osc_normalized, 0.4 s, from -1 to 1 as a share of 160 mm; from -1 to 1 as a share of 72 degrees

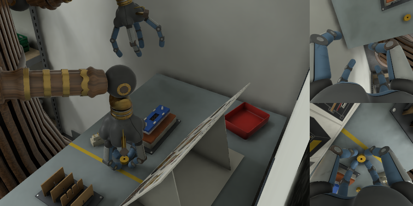R 304 -381 817, 0 0 -100, -64 77 0, 37, tips 0 -29 178, 28 -1 177, 0 28 178, -28 0 178. L 432 47 973, 27 -14 -95, -29 -95 6, 65, tips 0 42 179, 87 0 179, 0 -42 179, -87 0 179. Base. Camera 246 -990 1485, 19 78 -60, 97 -22 2

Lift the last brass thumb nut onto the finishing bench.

[0.000, 0.000, 0.000, 0.000, 0.000, 0.000, 0.28, 0.000, -0.068, 0.004, 0.022, 0.003, 0.003, 0.000, 0.032, 0.004, -0.025, 0.000, 0.003, 0.000, 0.000, 0.000, 0.000, 0.000, 0.000, 0.34, 0.000, 0.000, 0.000, 0.000, 0.000, 0.000, 0.000, 0.000, 0.000, 0.000, 0.000, 0.000, 0.000, 0.000, 0.000]
